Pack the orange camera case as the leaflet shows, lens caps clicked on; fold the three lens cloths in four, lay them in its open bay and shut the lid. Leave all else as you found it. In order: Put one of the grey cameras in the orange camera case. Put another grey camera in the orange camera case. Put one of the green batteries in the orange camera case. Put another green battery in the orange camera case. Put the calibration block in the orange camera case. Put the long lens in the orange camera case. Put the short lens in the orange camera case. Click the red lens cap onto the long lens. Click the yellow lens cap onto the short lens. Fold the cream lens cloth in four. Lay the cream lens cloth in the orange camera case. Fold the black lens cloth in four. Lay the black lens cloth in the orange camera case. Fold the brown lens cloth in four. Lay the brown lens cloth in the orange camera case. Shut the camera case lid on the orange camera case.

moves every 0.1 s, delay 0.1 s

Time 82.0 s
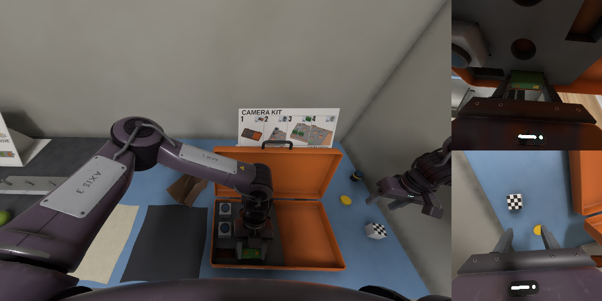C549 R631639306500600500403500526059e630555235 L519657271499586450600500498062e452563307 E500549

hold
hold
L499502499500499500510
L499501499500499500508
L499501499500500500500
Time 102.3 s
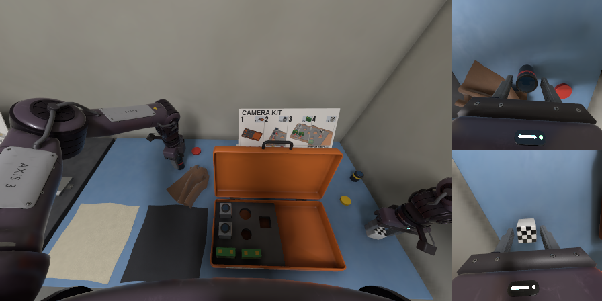C549 R634660291501600500403501526056e630556225 L443657366500600500517500599060e419552304 E500549

hold
R499499499501500500460
L499499498500500499460
R499499499500500500500 L499499498500500499490
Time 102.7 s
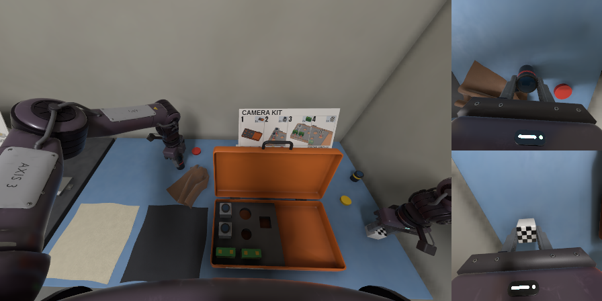C549 R634660291500600500403500526037e630556225 L443657366500600500517500599041e419552304 E500549

L499499499500500500490
L499499499501500500490
hold
L499499499500500500500
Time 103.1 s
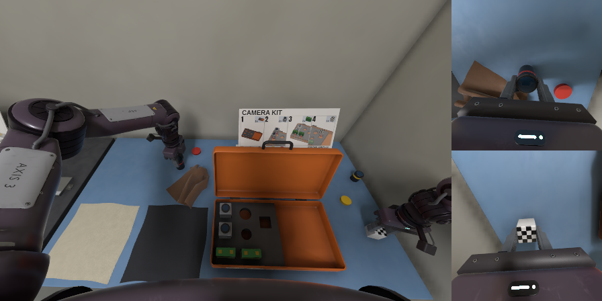C549 R634660291500600500403500526037e630556225 L443657366500600500517500599041e418552304 E500549

hold
hold
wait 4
R500499499
hold
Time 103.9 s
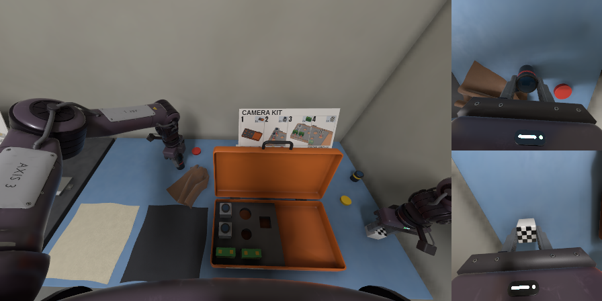C549 R634660291500600500403500526037e630556225 L443657366500600500517500599041e418552304 E500549

hold
hold
R498492499 L499494498
R497483499 L499489498
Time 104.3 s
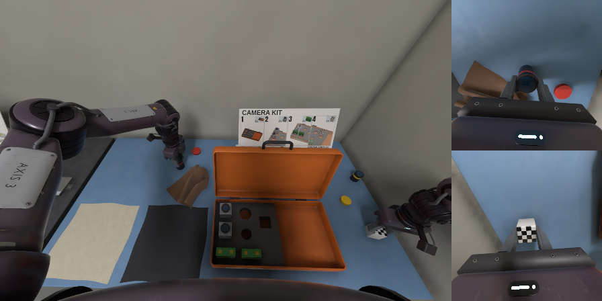C549 R634659291500600500403500526037e630556224 L443657366500600500517500599041e418551304 E500549

R496474499 L499485499
R494468499 L499482498
R489469499 L499480498
R483473500 L499479498
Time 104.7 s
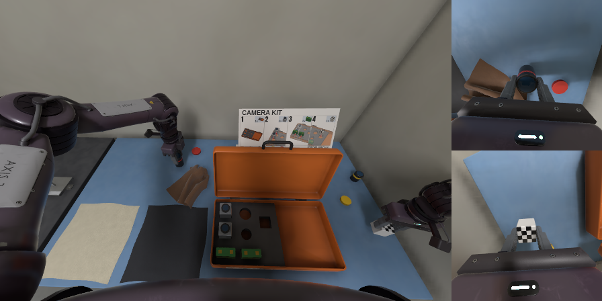C549 R632646291500600500403500526037e629556220 L443649366500600500517500599041e416547303 E500549

R473481501500497500500e501495504 L499480496
R463489502500495500500e502491509 L499481493e502494500
R456495503500494500500e502493514 L500483489e492491495
R451498502500494500500 L500486485500499500500
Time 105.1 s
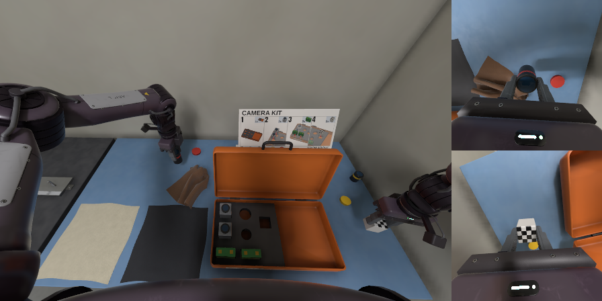C549 R619641292501600500402501521037e629553221 L444642364500600500517500599041e415543302 E500549

R451497504500494500500 L500489480500498500500
R451499503500494501500 L501493475500497500500
R451499503500494501500 L502495471500497499500
R452498503500495500500 L502496470500497499500
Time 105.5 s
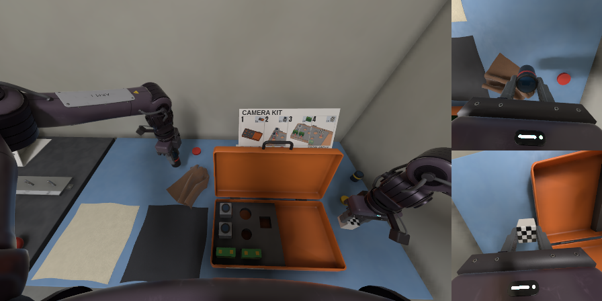C549 R598641294500600500401500512037e630553229 L445638355500600500514500599041e408540298 E500549

R451498503500495500500 L502498469500497500500
R451499502500494500500 L502499468499497500500
R452499502500495500500e492503547 L502498468499497500500
R452499502e488501550 L502498469500497500500
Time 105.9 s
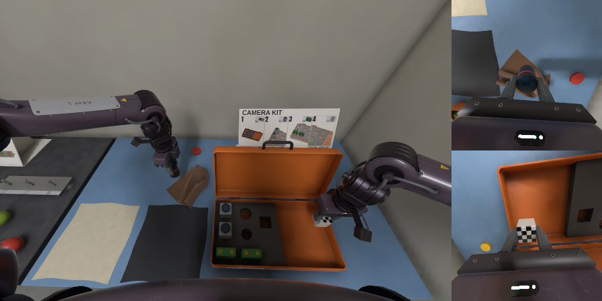C549 R574641296501600500400501503037e628556251 L446638340500600500508500600041e398540291 E500549

R451499502500499501500e483498552 L502498469500497500500
R451499501e478494553 L502498469500498500500
R451498502e471486555 L503498470500498500500e495500495
R453499502e466485552 L502499471500497500500e493500493
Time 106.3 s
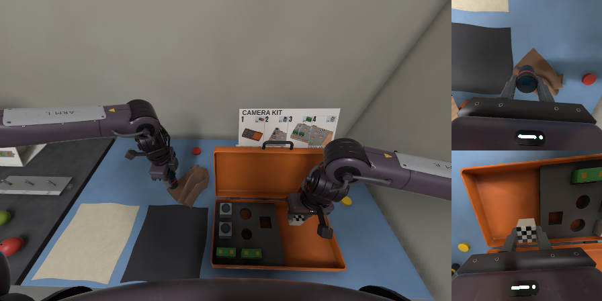C549 R555641297500600500400500502037e622555268 L447637328500600500505500600041e393540287 E500549

R458500501e467501542 L502499475e493500493
R465503501e475528528 L501499478499498499500e495499494
R477510501e484535515 L502497482e496500496
R489516499e490526506 L503498485500499500500e497502497
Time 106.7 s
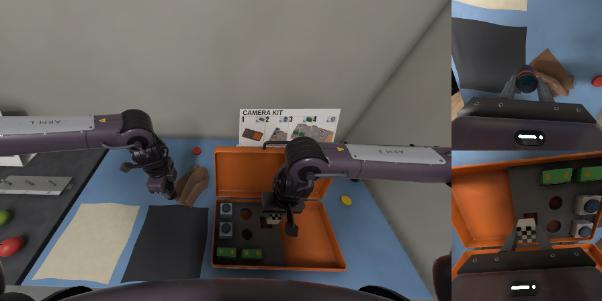C549 R538642298500600500400500502037e609556286 L448637318501600500501500600041e390539284 E500549

R497515498e496512502 L502499488
R500512499501500500500e497503502 L501499490500499500500
R500507499
hold
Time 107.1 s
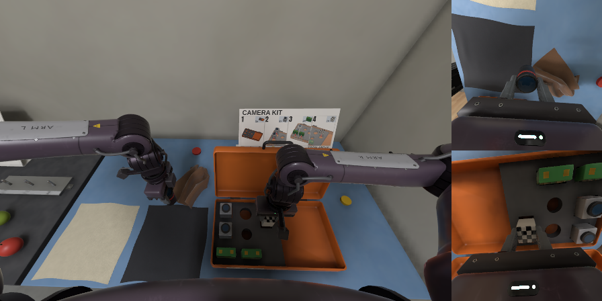C549 R536648298500600500400500502037e606563288 L449637313501600500500500600041e388540282 E500549

hold
hold
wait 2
L501499498
R501499499
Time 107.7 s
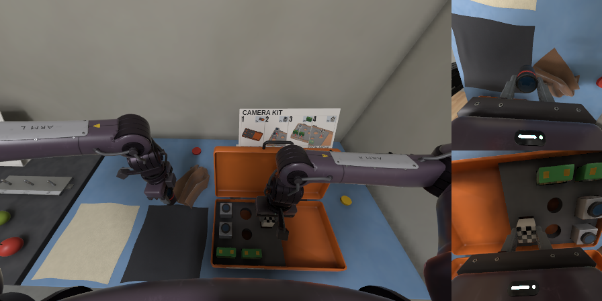C549 R536648298500600500400500502037e606563288 L449637313501600500500500600041e388540282 E500549

L501498498
hold
L501499499
hold
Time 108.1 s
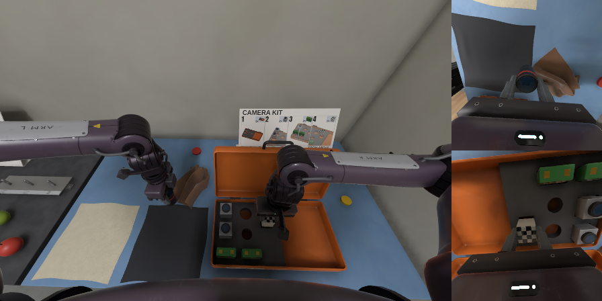C549 R536648298500600500400500502037e606563288 L449637313501600500500500600041e388539282 E500549

R500502499 L500499499
R500507499e498499502
R500511499e497497503
R501511500e497499502
R501511499e499501501
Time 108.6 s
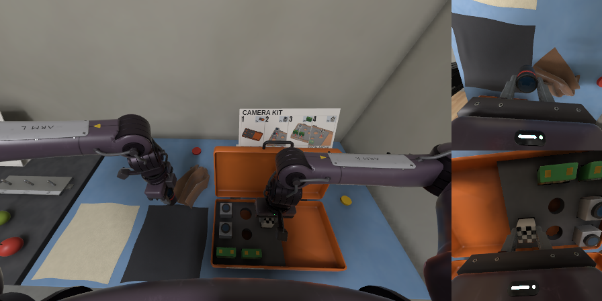C549 R536651298500600500400500502037e605563289 L449637313501600500500500600041e388540282 E500549

R500511499
R500510499
R500509499
R500506499
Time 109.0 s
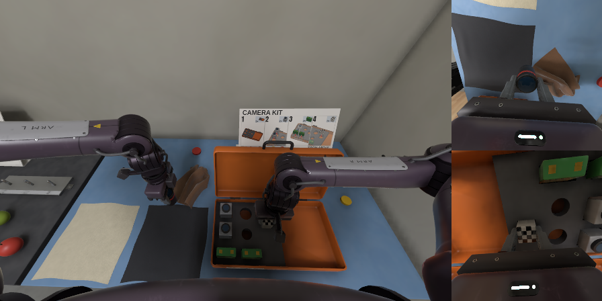C549 R536656298500600500400500502037e605564289 L449637313501600500500500600041e388540282 E500549

R500502499
R500502499
hold
hold
R500501499500500500510
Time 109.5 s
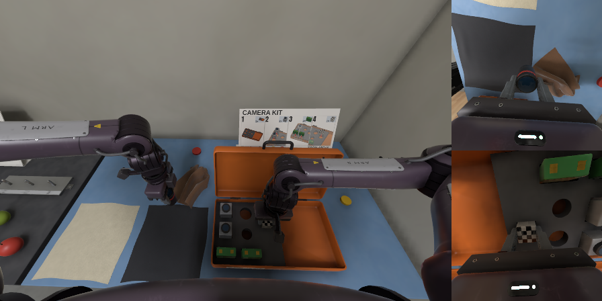C549 R536658298500600500400500502037e604565289 L449637313501600500500500600041e388540282 E500549

R500500499
hold
hold
hold
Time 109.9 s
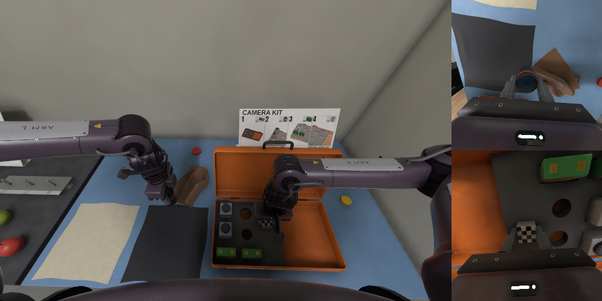C549 R536658298500600500400500502047e604565289 L449637313501600500500500600041e388540282 E500549

hold
hold
R501491499 L503499497
R501483499e501485502 L506498495
R501475499e500477503 L508498493
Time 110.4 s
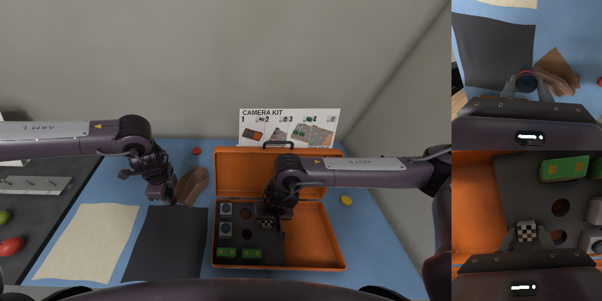C549 R536655298500600500400500502047e605564289 L450637313501600500500500600041e388540282 E500549

R501470499e506491497 L508499493
R507470499501501500500e512503489 L510499492
R517475499 L513498490
R530484500502503499500 L515497489
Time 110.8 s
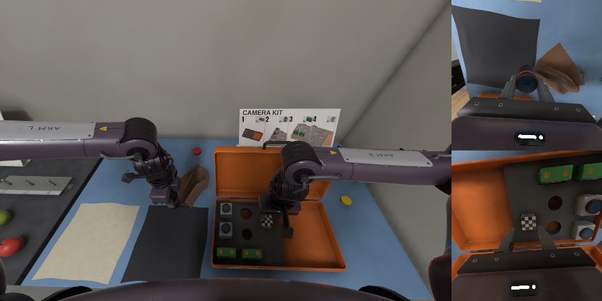C549 R539643298500600501400500503047e608560287 L454637310501600500500500600041e391539284 E500549

R540491501503505499500 L516497489500501500500
R546496501503506500500 L517498489
R548497501503506500500 L519498488
R549497501503506499500 L520498488
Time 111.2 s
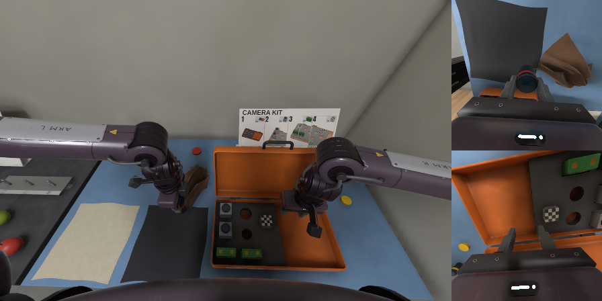C549 R556639299501600505401500511047e620557272 L461636305501600500501500600041e394539288 E500549

R548497502503506499500 L520498489500501500500
R548498502504506499500 L521498491e521497514
R548498501504506498500 L521499494e521497513
R548498501503506498500 L521499495e521499512
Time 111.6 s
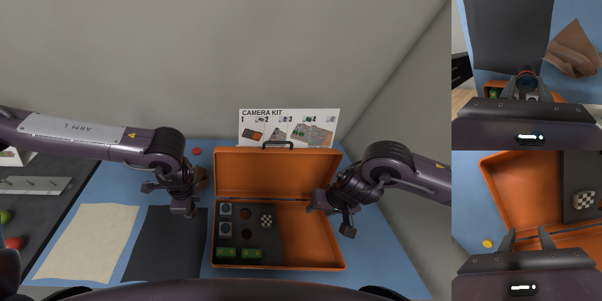C549 R578639300503599510402501520047e629555248 L471636301500600500502500600041e402539294 E500549

R547497502503505499500 L522499495
R548496502503505499500 L522498497
R547497501504506499500 L522499498
R544497503504506499500 L522499499
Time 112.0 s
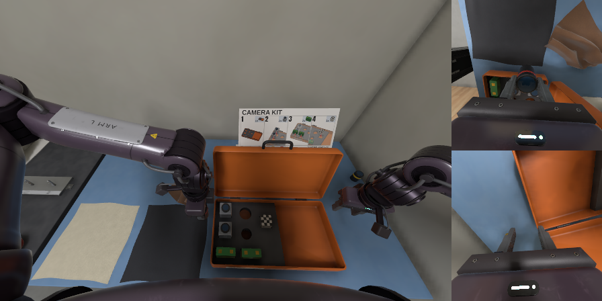C549 R600637301505599514404501528047e630554230 L481635300500600500502500600041e411538300 E500549

R541498505503506499500 L523499499
R536498508503507499500e499503493 L523499500e528493507
R531499511504509498500 L523499500e529486505
R526499514504512497500 L522499500e527492504
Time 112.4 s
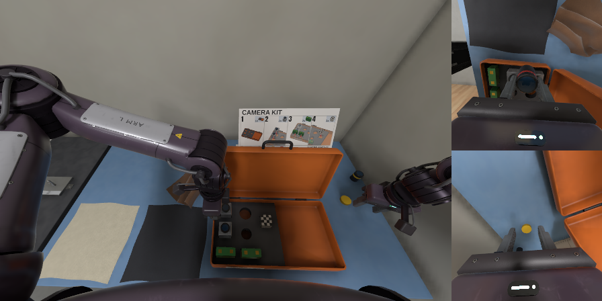C549 R618637305508598519407500538047e629553222 L491636300500600500502500600041e422538304 E500549

R521500516503514497503 L522499500e525498504
R515500520503516496500 L522499501e524502504
R510501522503516496504 L522500502
R508501523503516497500 L522501502
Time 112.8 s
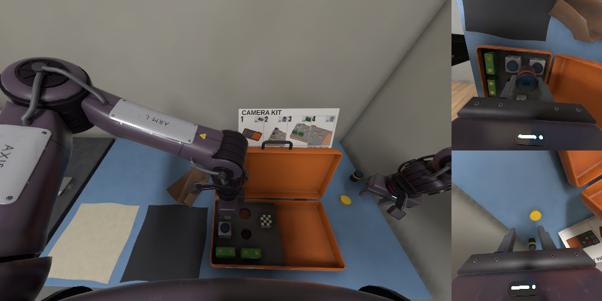C549 R627638313517596520418502558047e630554227 L502636301500600500502500600041e433536306 E500549

R508501523503516497505 L521501502
R508501523503516496500 L519501504
R507501522503515496500 L517502505
R507501523504515496500 L516503505
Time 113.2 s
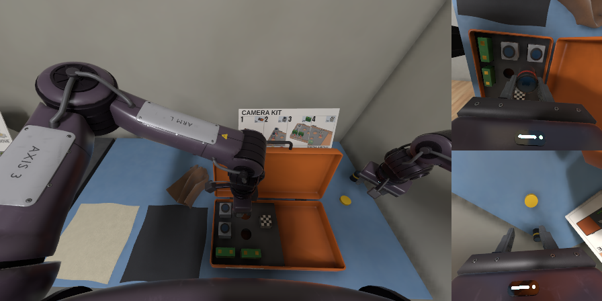C549 R631639325528594519437503578052e629555243 L512637303500600500502500600041e444538306 E500549

R508501523504516496503 L515504505
R507501523503516497500 L510506504
R507501522503515497500 L505508502
R507501520503514497500 L502508500
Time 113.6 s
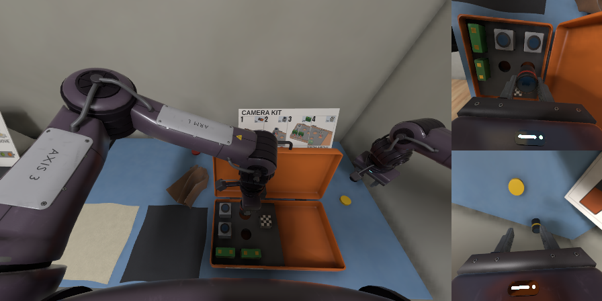C549 R634640335535592516456502590055e627556253 L517640305500600500502500600041e448540306 E500549

R507503518503512497500 L501508499
R508508515501507498500 L500507499
R508512513 L500506499
R507511510 L500505499
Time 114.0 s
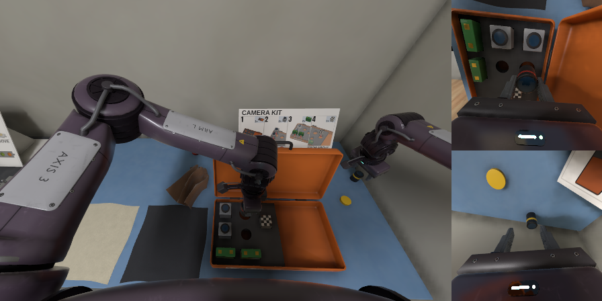C549 R639645343540591512469501595055e622558265 L518644306500600500502500600041e451543306 E500549

R505508506 L499505499
R502503503
hold
hold
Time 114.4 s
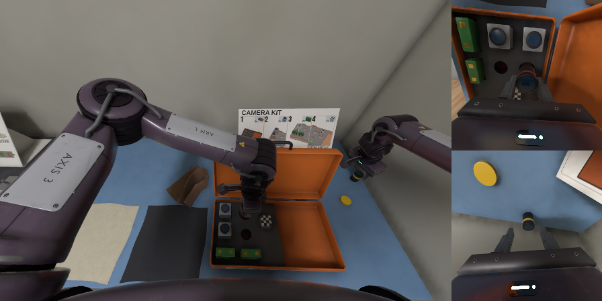C549 R641647345540591512469501595055e621559267 L518646306500600500502500600041e451544306 E500549

hold
L499499499
R498499499
L498499499
hold
L498499499
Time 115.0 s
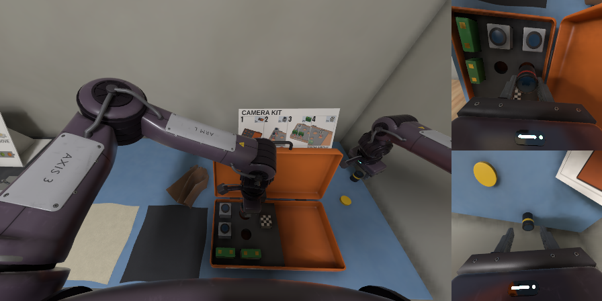C549 R640647346540591513469501595055e621559267 L518646306500600500502500600041e451544307 E500549

hold
hold
R503504500 L499504499e506500499
R507509502501500500497 L499510499
